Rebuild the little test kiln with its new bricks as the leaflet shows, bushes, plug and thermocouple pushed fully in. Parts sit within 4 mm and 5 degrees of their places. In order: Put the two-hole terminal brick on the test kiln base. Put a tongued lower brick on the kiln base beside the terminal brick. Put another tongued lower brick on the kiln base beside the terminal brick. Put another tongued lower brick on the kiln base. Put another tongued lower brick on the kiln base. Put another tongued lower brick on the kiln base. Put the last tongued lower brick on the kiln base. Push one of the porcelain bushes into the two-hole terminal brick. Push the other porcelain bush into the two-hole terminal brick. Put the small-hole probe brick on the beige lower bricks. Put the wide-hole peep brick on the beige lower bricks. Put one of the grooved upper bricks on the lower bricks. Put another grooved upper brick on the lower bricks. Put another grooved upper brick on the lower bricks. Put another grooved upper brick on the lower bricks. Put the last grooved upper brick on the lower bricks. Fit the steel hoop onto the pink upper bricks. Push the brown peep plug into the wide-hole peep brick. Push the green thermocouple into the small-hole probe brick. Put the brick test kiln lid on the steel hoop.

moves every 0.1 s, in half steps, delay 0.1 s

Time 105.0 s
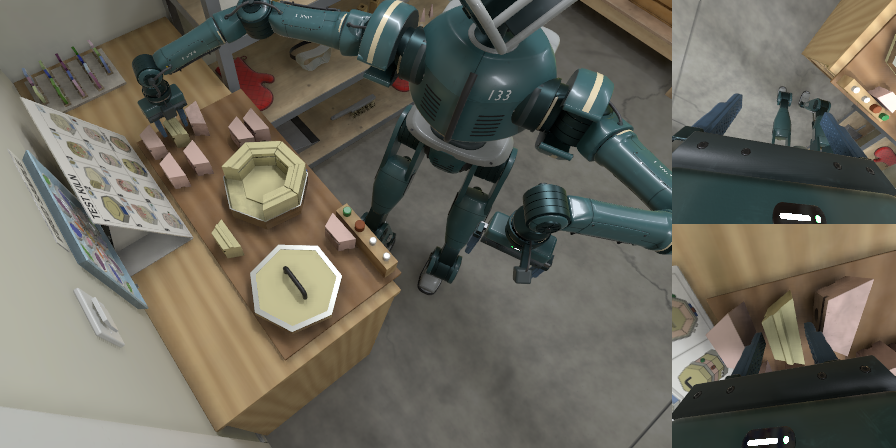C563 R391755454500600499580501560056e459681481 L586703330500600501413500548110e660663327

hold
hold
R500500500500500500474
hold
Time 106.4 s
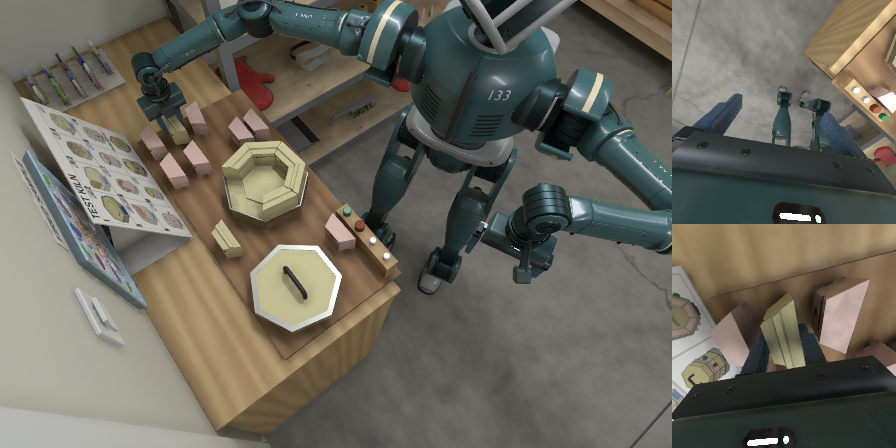C563 R391752454499600499580501560040e460681481 L586703330500600501413500548110e660663327

R504428496500506500500
R512452486500514500500
R528466472500532500500
R541466455500550500500
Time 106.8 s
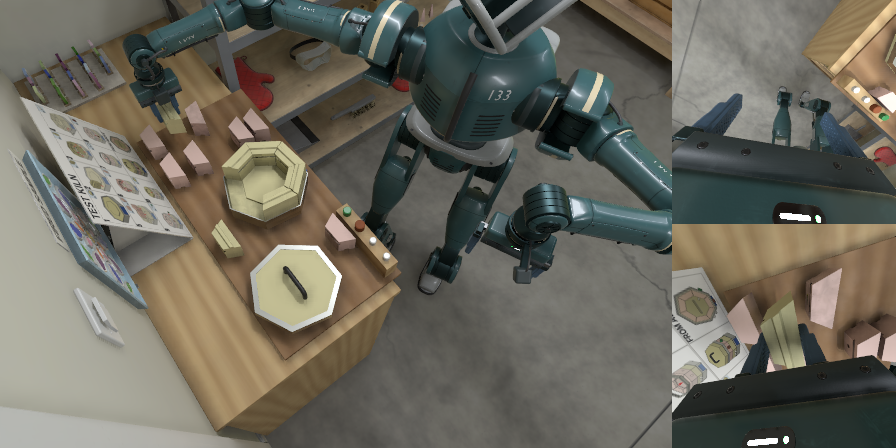C563 R393738452499600499585501553040e461678484 L586703330500600501412500548110e660663327

R557460439500568498500
R569454427500582498500
R575450421500588500500
R575452423500588500500
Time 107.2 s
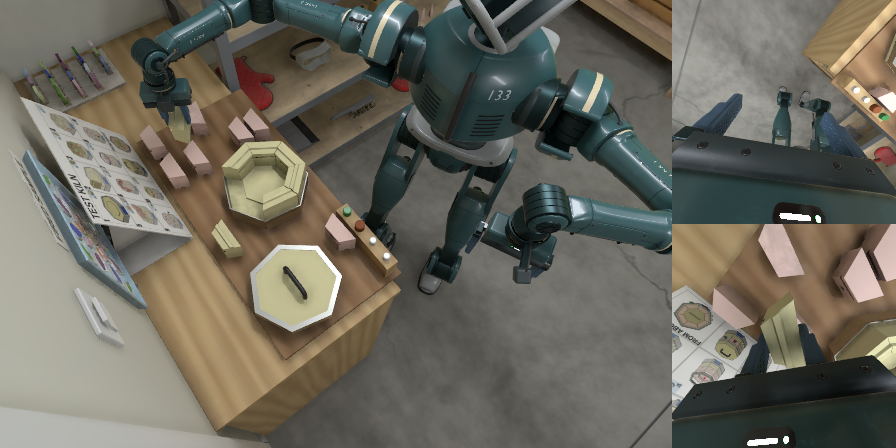C563 R406729438499600499600501504040e462676488 L586703330500600501413500548110e660663327

R567462429498582498500
R559474435498574498500
R563484431500576498500
R569494425500582500500
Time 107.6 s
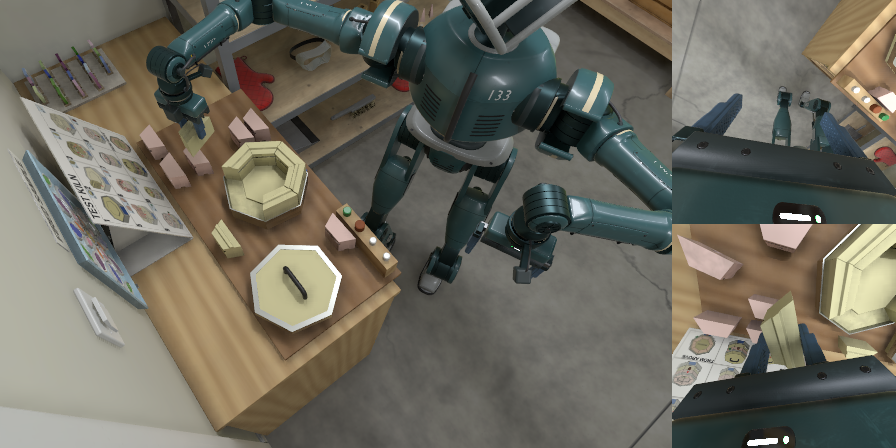C563 R419722423500600499586500448040e462676486 L586703330500600501413500548110e660663327

R573498421500588500500e485500464 Le500500502
R575500421500590498500
R573496419498590498500
R569502425500586498500
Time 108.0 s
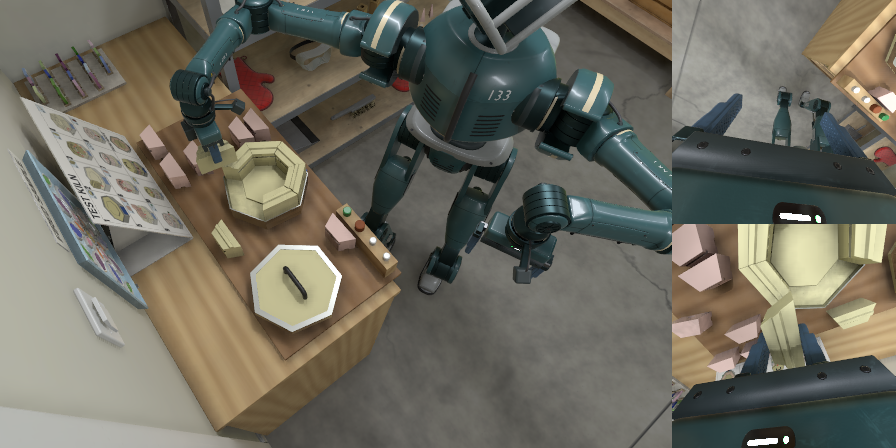C563 R435722406500600499538499408040e459677479 L586703330500600501413500548110e660663327

R553500441500574500500
R539500457500558500500
R533500465498544500500
R533502465498536500500
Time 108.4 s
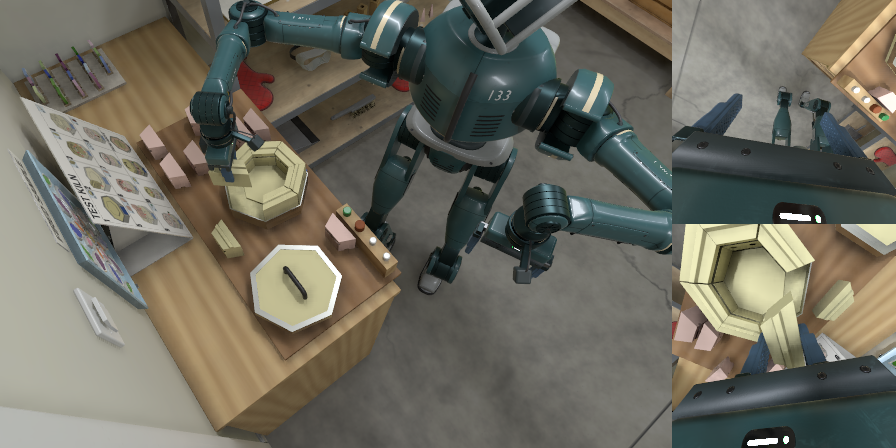C563 R445722395500600500489500401040e456678469 L586703330500600501413500548110e660663327

R533504463500536500500
R529506466500536500500
R520514476500524500500
R510520488500510500500
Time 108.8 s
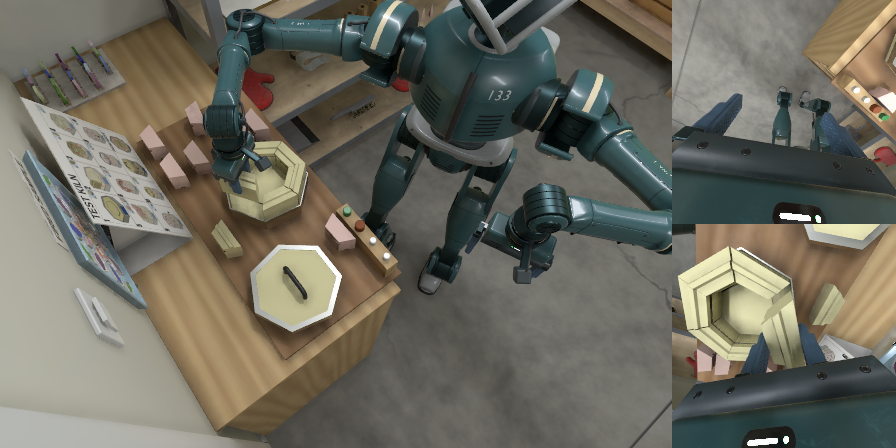C563 R452723387500600499465499406040e455679462 L586703330500600501413500548110e660663327

R504516498
hold
hold
hold
hold
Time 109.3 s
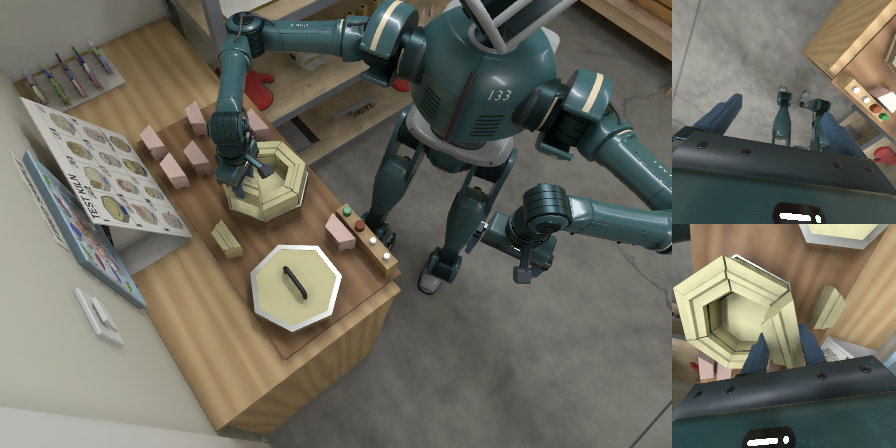C563 R453726386500600499463499407040e455680461 L586703330500600501413500548110e660663327

R498502498500502500500
R498508498500504498500
R500522500
R500536500
R500548502
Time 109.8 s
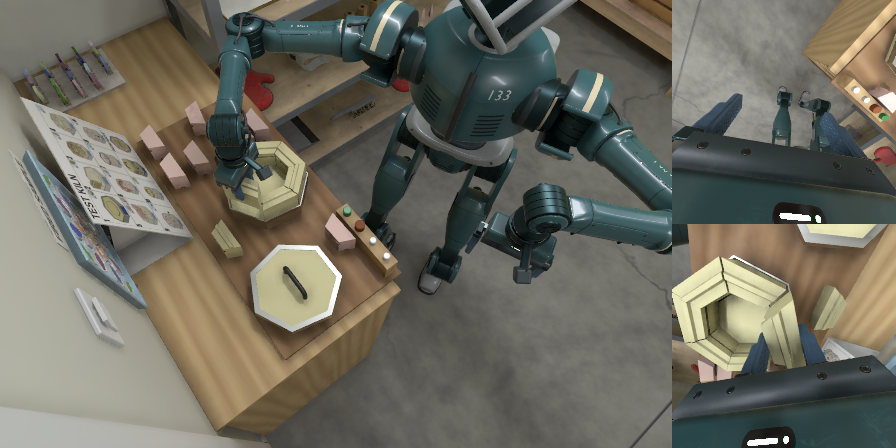C563 R452728386501600499461500408040e455680461 L586703330500600501412500548110e660663327

R500552502
R502546504
R502536504
R502526504
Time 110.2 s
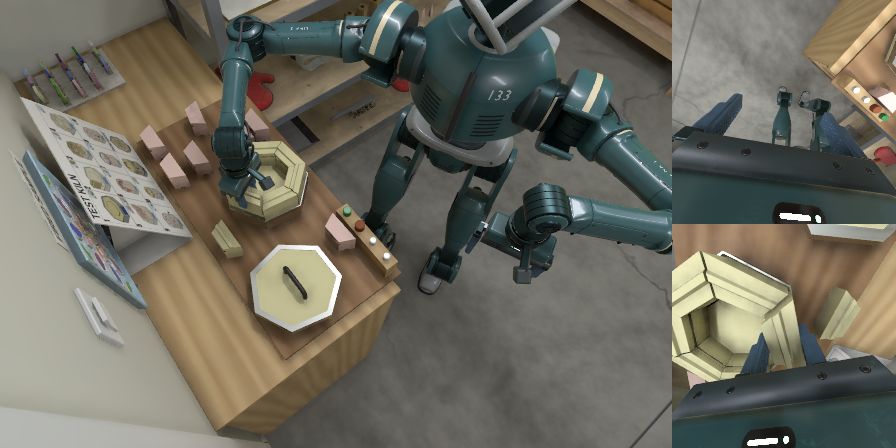C563 R452739387501600500461500408040e455683462 L586703330500600501413500548110e660663327

R500520502
R500514502
R500512500
R500508500
